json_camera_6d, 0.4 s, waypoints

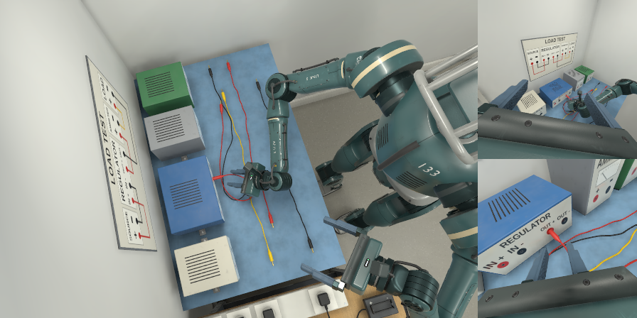R -22 70 1246, -74 -1 67, 24 -94 25, 36. L 175 189 765, -83 -32 45, 50 -77 38, 110. Base. Camera 1291, -5 -28 -96
{"right": {"position": [-0.022, 0.070, 1.246], "rotation": [-0.627, -0.345, -0.699, 0.240, -0.939, 0.248], "gripper": 0.036}, "left": {"position": [0.175, 0.189, 0.765], "rotation": [-0.226, -0.546, -0.807, 0.503, -0.774, 0.383], "gripper": 0.110}, "base": [0.000, 0.000, 0.000]}

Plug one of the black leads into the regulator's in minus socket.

{"right": {"position": [0.000, 0.086, 1.246], "rotation": [-0.518, -0.584, -0.625, 0.633, -0.753, 0.178], "gripper": 0.036}, "left": {"position": [0.175, 0.189, 0.765], "rotation": [-0.226, -0.546, -0.807, 0.504, -0.774, 0.383], "gripper": 0.110}, "base": [0.000, 0.000, 0.000]}
